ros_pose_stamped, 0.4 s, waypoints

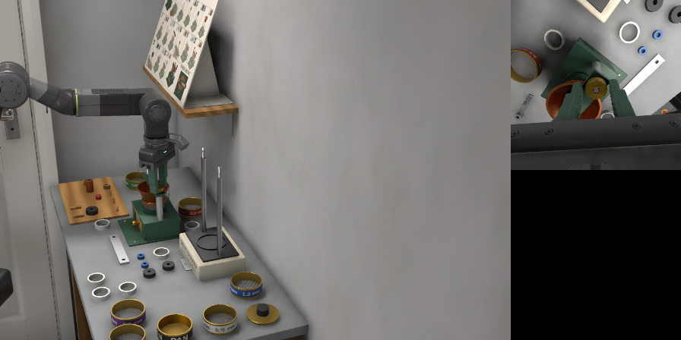R 286 -540 168, 0 0 -100, -97 22 0, 35. Base. Camera -1303 -1129 989, 89 18 -42, 21 -98 2
pose: {position: {x: 0.2857, y: -0.5404, z: 0.1683}, orientation: {x: 0.623, y: -0.783, z: 0.000, w: 0.002}}
gripper: {position: 0.0353}
base: {forward: 0.0000, left: 0.0000, turn_left: 0.000}

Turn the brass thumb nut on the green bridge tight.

pose: {position: {x: 0.2854, y: -0.5405, z: 0.1677}, orientation: {x: 0.903, y: -0.429, z: 0.000, w: 0.001}}
base: {forward: 0.0002, left: 0.0001, turn_left: 0.000}
